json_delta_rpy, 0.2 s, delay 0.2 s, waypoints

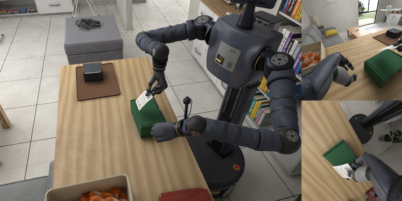R 492 -118 194, 71 5 -70, -71 10 -70, 0, tips 15 42 124, 23 53 125, 7 51 126, -10 43 56, -22 42 51. L 568 81 160, -21 -48 -85, -88 47 -5, 5, tips 15 -31 124, 16 -60 124, 6 -44 74, -10 -40 66, -22 -39 59. Base. Camera 985 595 927, -43 -61 -67, -83 56 3

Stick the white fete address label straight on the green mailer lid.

{"right": {"position": {"x": -2.4, "y": 0.4, "z": -4.0}, "rotation": {"roll": -0.8, "pitch": 0.5, "yaw": 0.8}, "thumb": {"thumb_x": 0.0, "thumb_y": 16.0, "thumb_z": -6.0}, "index": {"index_x": -1.6, "index_y": -8.7, "index_z": -3.4}, "middle": {"middle_x": -2.1, "middle_y": -8.8, "middle_z": -5.2}, "ring": {"ring_x": -0.1, "ring_y": 0.3, "ring_z": -0.2}, "little": {"little_x": 0.6, "little_y": -1.0, "little_z": 0.6}}, "left": {"position": {"x": 5.1, "y": -80.9, "z": -6.7}, "rotation": {"roll": 1.8, "pitch": 0.9, "yaw": -16.4}, "grip": 0.07, "thumb": {"thumb_x": -0.6, "thumb_y": 0.8, "thumb_z": 1.0}, "index": {"index_x": -0.9, "index_y": -3.4, "index_z": 1.2}, "middle": {"middle_x": 0.1, "middle_y": 0.0, "middle_z": 0.3}, "ring": {"ring_x": -0.5, "ring_y": 0.1, "ring_z": 0.6}, "little": {"little_x": 0.1, "little_y": -0.5, "little_z": -0.2}}, "base": {"forward": 0.1, "left": 0.0, "turn_left": 0.0}}
